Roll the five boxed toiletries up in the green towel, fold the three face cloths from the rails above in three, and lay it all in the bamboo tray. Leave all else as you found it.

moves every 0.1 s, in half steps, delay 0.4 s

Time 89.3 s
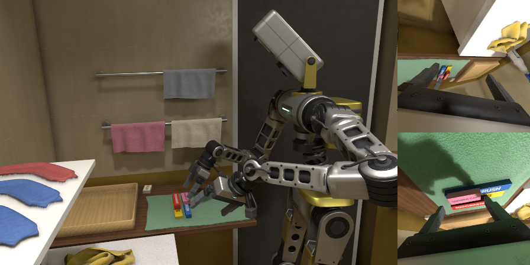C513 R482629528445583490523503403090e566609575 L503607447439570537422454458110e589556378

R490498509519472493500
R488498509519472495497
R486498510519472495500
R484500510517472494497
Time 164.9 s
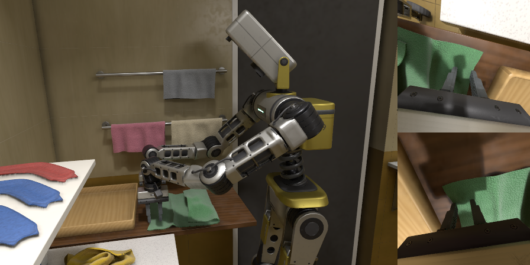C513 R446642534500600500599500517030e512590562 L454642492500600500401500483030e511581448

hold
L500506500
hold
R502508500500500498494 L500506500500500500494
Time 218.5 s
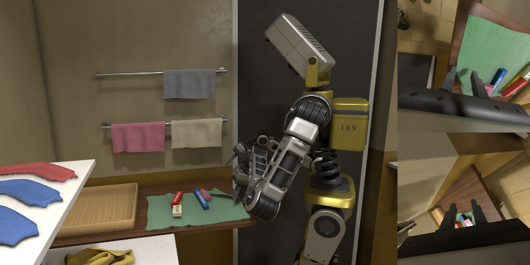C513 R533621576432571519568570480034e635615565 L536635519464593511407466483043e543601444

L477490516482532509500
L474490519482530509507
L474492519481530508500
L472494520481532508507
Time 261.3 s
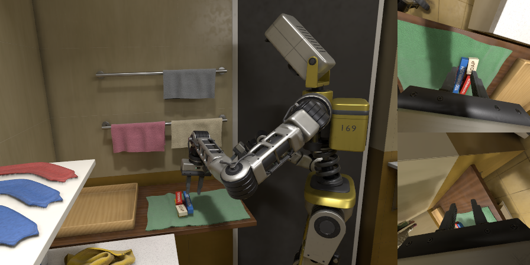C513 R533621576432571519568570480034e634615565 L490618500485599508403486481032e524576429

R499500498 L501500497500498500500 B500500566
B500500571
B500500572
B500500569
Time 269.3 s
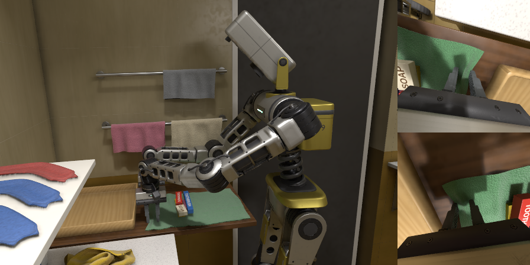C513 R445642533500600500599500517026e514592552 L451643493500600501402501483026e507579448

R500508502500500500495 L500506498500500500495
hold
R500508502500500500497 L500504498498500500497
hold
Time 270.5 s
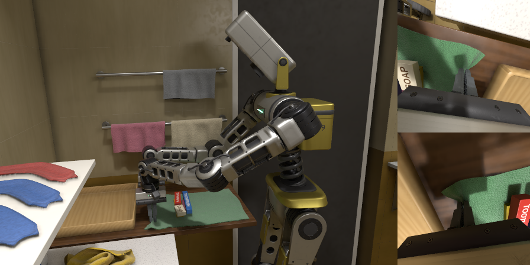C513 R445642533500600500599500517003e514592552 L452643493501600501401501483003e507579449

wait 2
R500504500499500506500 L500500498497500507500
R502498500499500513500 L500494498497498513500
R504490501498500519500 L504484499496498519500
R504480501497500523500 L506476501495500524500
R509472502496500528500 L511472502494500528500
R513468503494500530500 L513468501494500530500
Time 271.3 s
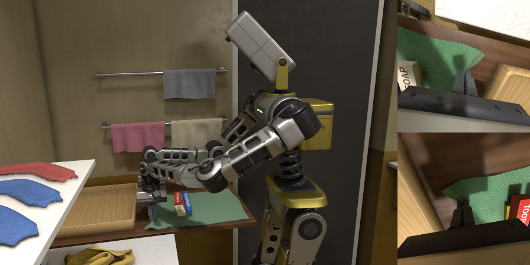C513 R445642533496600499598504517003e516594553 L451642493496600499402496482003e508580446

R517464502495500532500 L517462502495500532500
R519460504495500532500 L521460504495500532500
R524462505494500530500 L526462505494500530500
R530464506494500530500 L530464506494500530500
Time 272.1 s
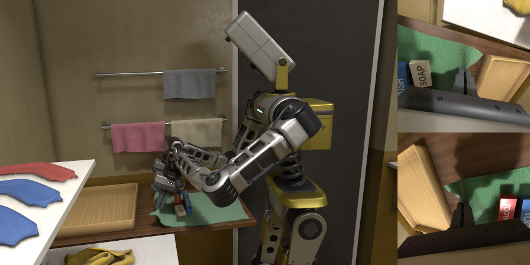C513 R452628534455589492588546515003e539609561 L459628494455589492413454484003e513584433

R547490508497500515500 L547490508497500515500
R545494511499500513500 L547494508496500511500
R545502509498500511500 L545502509498500509500
R543512509 L543512509499500506500
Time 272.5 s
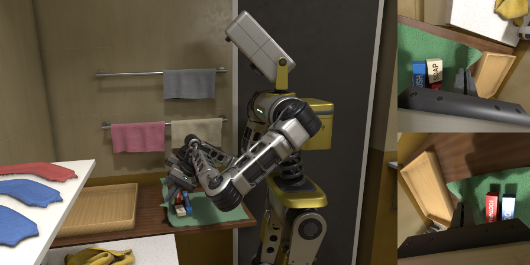C513 R461623536442581490580558514003e549613564 L467623496442581490420441486003e514585431

R538518506499500504500 L539518508499500506500
R532522505499500504500 L532522507
R526526505e547496508 L528526504498500502500e508510507
R521526504e538496504 L521526504
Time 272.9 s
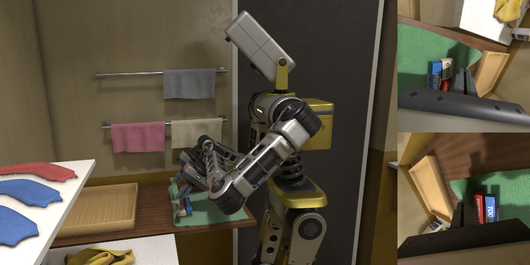C513 R471623537436576489575565513003e563615568 L477622497436576489425435487003e517588432

R517524502e529496504 L515524503
R513522503e522498506 L513524503
R509518502 L509518502
R505514503 L504514501
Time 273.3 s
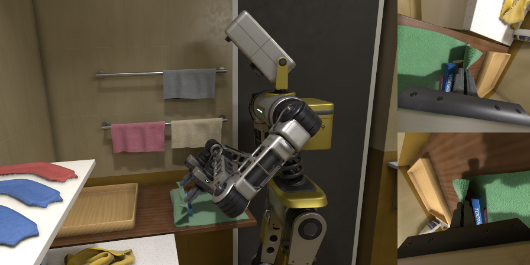C513 R478628539434574488573567513003e576614571 L485628499434574488427433487003e519592433

R504510501 L502510500
R502508500 L502506500
hold
hold
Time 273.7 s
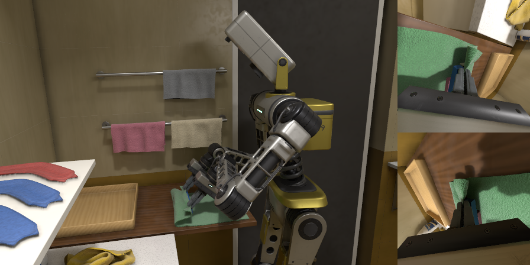C513 R480632539434574489573567513003e579614572 L487632499434574488427433487003e521593434

L500502500
hold
hold
hold
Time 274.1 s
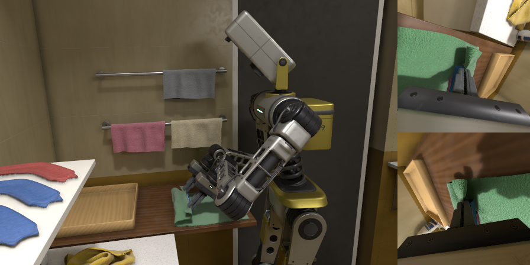C513 R480633539434574488573567513003e580613572 L487632499434574488427433487003e521594434

hold
hold
hold
hold
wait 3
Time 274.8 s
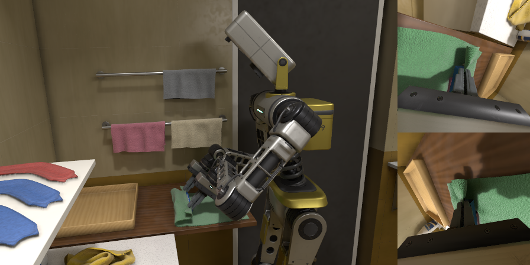C513 R480633539434574488573567513003e580613572 L487633499434574488427433487003e521594434

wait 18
R500502500 L500498500
R500500500502500500510 L498498500500500500510
R498496500502498500506 L498496498500500500506
R498498498 L498494500500500500507
R496496499500500500507 L496494501
R498494498500500500513 L496492501502500500506
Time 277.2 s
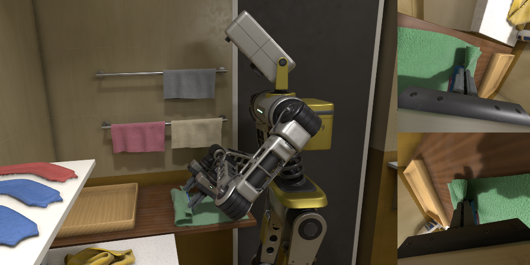C513 R480632539434574489573567513013e580613572 L487632499434574488427433487008e521594434

R498492498 L498492498
R496492499500500500506 L498494498500500500506
R498492498 L498494498
R498494500 L498494500
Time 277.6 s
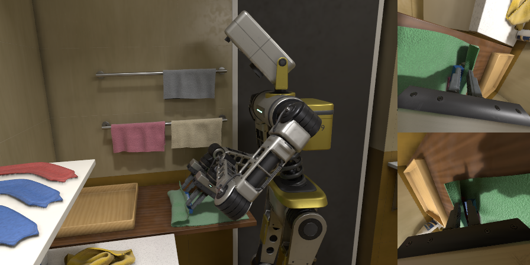C513 R480631539434574489573567514021e578614572 L486631499434574489427433487021e521593433

R504496501 L504496501
R511498502 L511498502
R517502504498500502500 L517500504498500502500
R521502504498500502503 L522502506498500502503
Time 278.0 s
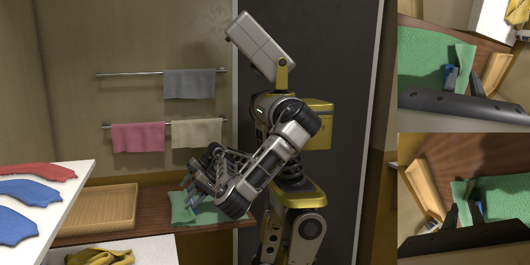C513 R479630539434574489573567514027e578614572 L486630499434574489427433487027e520593433

R519502504 L519502504
R515500503 L515502503
hold
hold
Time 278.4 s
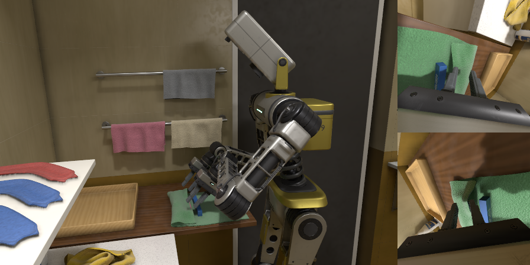C513 R482630539434574488573567513027e580613573 L488629499433574488428432487027e521593434

R500502500
hold
hold
hold
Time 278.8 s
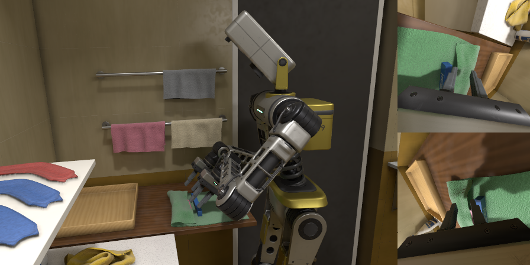C513 R484630540433574488572568513030e583612574 L491630500433573488428432487030e522595435

R499502496 L496504501502500498500
R496504491502500498497 L492506502501500496497
R493508485501500494500 L491510504501500494500
R490510484502500491500 L487512507502500491500
R491512486502500491500 L487514505504500489500
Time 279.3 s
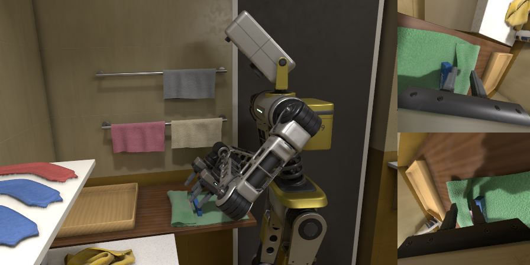C513 R484630540433574488572568513030e583612574 L491630500433574488428432487030e522595435

R491512488502500491500 L489516505504500489500
R494514489500500492500 L492516502502500491500
R494514493501500494500 L495516503501500494500
R495514497501500496500 L494516501
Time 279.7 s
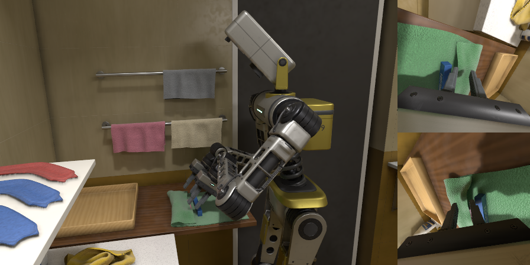C513 R482632537437577489576564514027e579614571 L488632501438578489423438486027e521594435

R493512497499500496500 L496514501502500498500
R495510497500500498500e498500490 L496510499
R496508499 L496508499500500498500
R498506500
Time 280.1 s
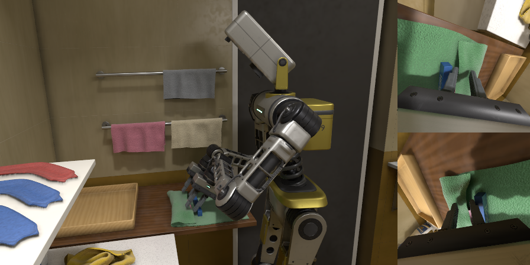C513 R481635535441580490579560514027e576614569 L487635502442581490420441486027e522595435

L500504500
L500502500
hold
hold
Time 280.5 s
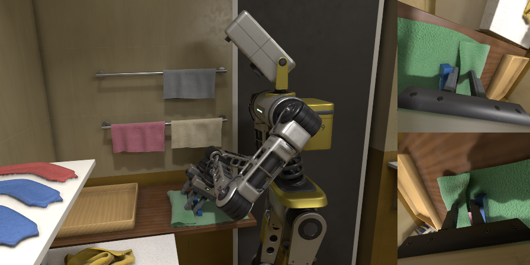C513 R480637535442581490579559514027e575614568 L486638501443582490420442485027e522595435

hold
hold
R500500500500500500472 L500500500500500500473
hold
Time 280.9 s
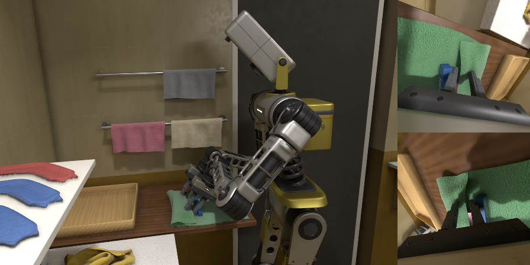C513 R480637535442581490579559514027e575615568 L486638501443582490420442485027e522595435

hold
hold
hold
hold
hold
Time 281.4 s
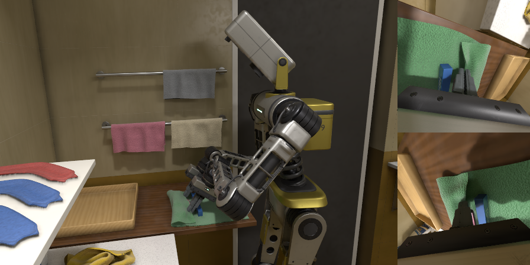C513 R480637535442581490579559514000e575615568 L486638501443582490420442486002e522595435

R500498500500500500510
R502494500500500500513
R502490500
R502490502500500500511
R500492502
R498496502500500498516
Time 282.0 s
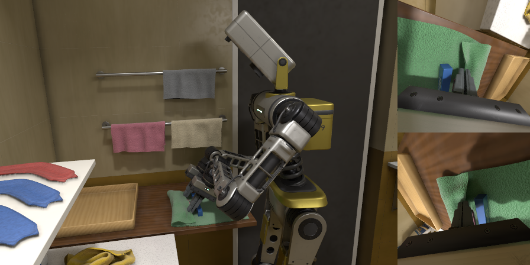C513 R480637535442581490579559514010e575615568 L486638502443582490419442485002e522595435

R494500501
R492506500500502500504
R492508500
R494510499500500500500
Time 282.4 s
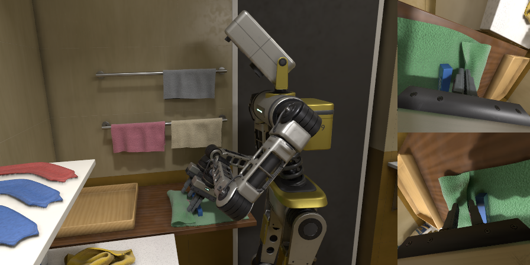C513 R480635535442581490579559514024e575615568 L486638501443582490419442485002e522595435

R494508499
R492506500
R485502497
R479500496
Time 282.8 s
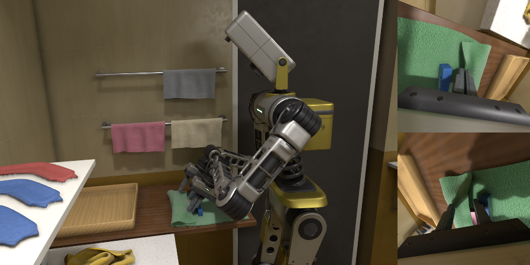C513 R479636535442581490580559514044e574615567 L486638501443582490419442485002e522595435

R481500496
R485498497500500500490
R494494499500500500490
R502492500500500500496
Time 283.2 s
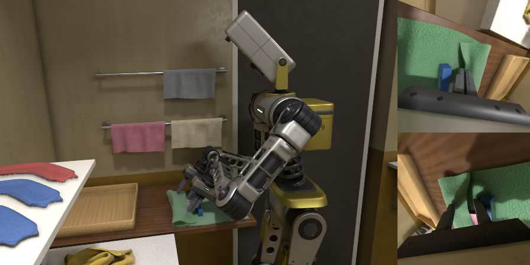C513 R477636535442581490580559514044e572615567 L486638501443582490420442485002e522595435

R506492501
R509492502500500500490
R509494502500500500490
R507498503500500500493
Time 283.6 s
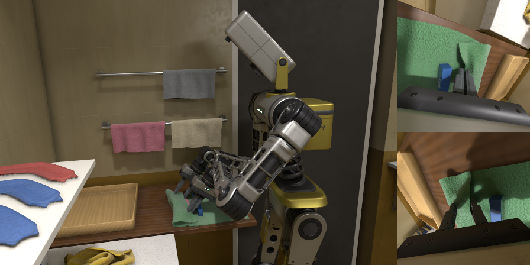C513 R474636534442581490580559514034e569615567 L486638501443582490420442485002e522595435

R508500500500500500494
R508500500500500500495
R509500502
R507500503500500500497
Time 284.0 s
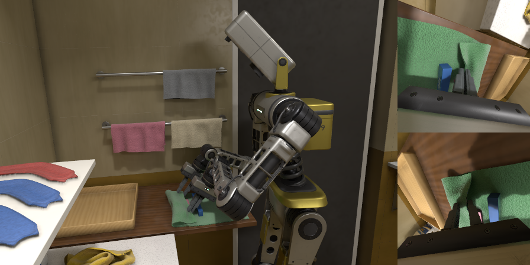C513 R476634534442581490580559514013e570615567 L486638501443582490420442485002e522595435

R506502501
hold
R502502500
hold
